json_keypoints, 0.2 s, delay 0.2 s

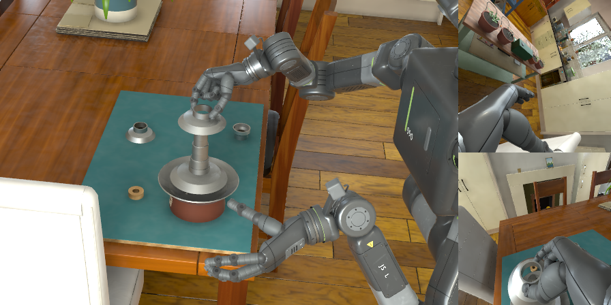R 499 -238 1062, 49 47 -74, 69 -72 0, 26, tips 15 16 124, 14 71 125, 7 45 62, -10 42 56, -22 42 51. L 521 290 1130, 90 -43 -1, -39 -83 41, 96, tips 15 12 123, 21 -106 124, 4 -106 125, -13 -107 122, -28 -104 102. Base. Camera 692 1267 1958, -14 -82 -55, -99 13 6
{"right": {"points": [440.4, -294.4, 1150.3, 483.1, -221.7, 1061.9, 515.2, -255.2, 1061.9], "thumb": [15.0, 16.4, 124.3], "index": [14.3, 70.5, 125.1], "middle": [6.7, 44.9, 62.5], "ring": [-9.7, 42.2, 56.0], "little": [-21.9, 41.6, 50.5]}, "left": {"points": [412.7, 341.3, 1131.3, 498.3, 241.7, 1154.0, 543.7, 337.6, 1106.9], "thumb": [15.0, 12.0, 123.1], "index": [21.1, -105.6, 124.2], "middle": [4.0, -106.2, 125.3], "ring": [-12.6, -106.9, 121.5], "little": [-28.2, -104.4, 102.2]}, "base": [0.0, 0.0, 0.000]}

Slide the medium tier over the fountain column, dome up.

{"right": {"points": [440.6, -295.0, 1090.0, 489.2, -227.6, 1002.0, 510.8, -250.2, 1002.2], "thumb": [16.3, 36.9, 120.3], "index": [17.2, 50.6, 119.9], "middle": [6.7, 45.0, 62.5], "ring": [-9.9, 41.5, 56.2], "little": [-21.3, 40.8, 51.2]}, "left": {"points": [412.6, 341.1, 1131.3, 498.2, 241.5, 1154.1, 543.6, 337.3, 1106.9]}, "base": [-0.1, -0.1, 0.000]}
